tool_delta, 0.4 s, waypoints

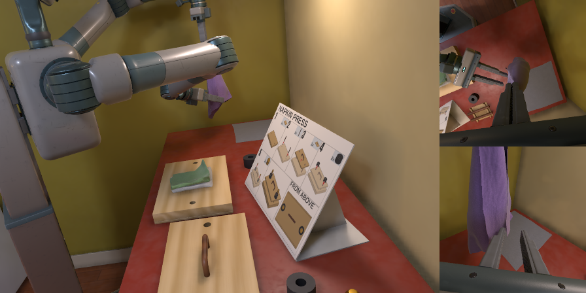R -57 353 1467, 67 41 62, 68 0 -73, 32. L -83 138 1522, 0 100 0, 21 0 98, 2. Base. Camera 565, -5 36 93, 99 14 0

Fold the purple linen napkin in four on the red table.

R501499516499501501500 L500500500500500500498 B500500500
